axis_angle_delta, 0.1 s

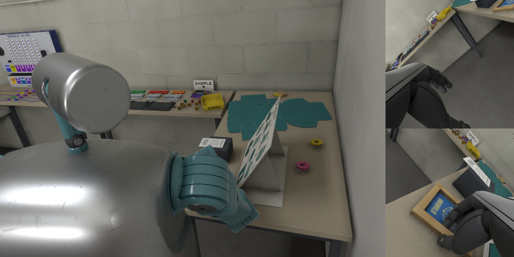R 589 -158 15, 0 0 -100, 100 0 0, 14, tips 15 32 124, 22 60 124, 5 62 124. L 379 291 123, 0 0 -100, -100 9 0, 73, tips 15 -3 125, 21 -91 126, 4 -91 125. Base. Camera -393 -336 811, 86 20 -47, 16 -98 -12

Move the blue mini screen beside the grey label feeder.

right position: 0.0 0.0 -0.1; gripper: 2.8; thumb: 0.0 -1.0 0.0; index: 0.0 1.1 0.1; middle: 0.0 0.9 0.1
left position: 0.0 0.0 0.0; gripper: 7.4; thumb: 0.0 0.0 0.0; index: 0.0 0.0 0.0; middle: 0.0 0.0 0.0
base: 0.0 0.0 0.0
